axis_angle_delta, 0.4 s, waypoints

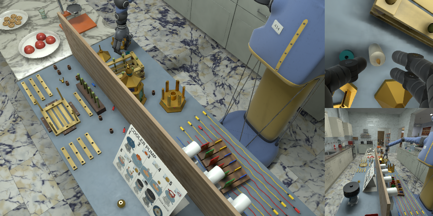R 689 -755 901, 13 5 -99, 92 36 13, 38, tips 0 -31 177, 15 30 178, -15 30 178. Base. Camera 1185 537 2202, -30 -47 -83, -85 53 0

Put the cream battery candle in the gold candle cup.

position: -0.1 0.0 -3.1; rotation: -0.09 -0.98 -0.20 0.1; gripper: 3.8; thumb: 0.0 0.0 0.0; index: 0.0 0.0 0.0; middle: 0.0 0.0 0.0
base: 0.0 0.0 0.0
